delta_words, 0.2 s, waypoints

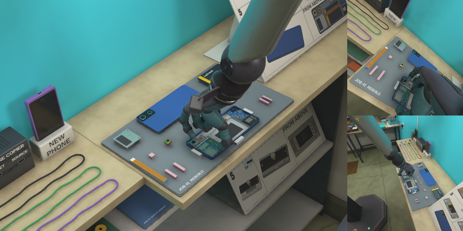R 17 800 858, 12 98 -12, -71 17 68, 41, tips 15 10 115, 15 89 118, 7 43 74, -9 40 66, -21 39 60. Camera 834, -4 64 76, 100 6 0

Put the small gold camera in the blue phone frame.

R right 0 tipaway 0 close 2t500500500i500496499m500500500r500500499l500500500
